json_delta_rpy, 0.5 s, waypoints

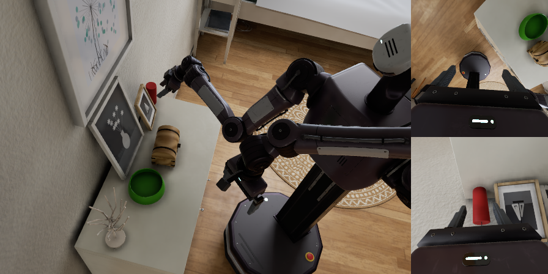R 328 -712 93, 46 -36 -81, 62 78 0, 62. L 442 -41 363, 0 0 -100, 0 -100 0, 110. Camera 824 204 1190, -39 -44 -81, -84 53 12

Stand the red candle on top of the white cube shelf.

{"right": {"position": {"x": 40.3, "y": -29.8, "z": -10.4}, "rotation": {"roll": 0.1, "pitch": 0.0, "yaw": 1.0}}, "left": {"position": {"x": 0.1, "y": 0.1, "z": 0.0}, "rotation": {"roll": -0.1, "pitch": 0.0, "yaw": 0.0}}}
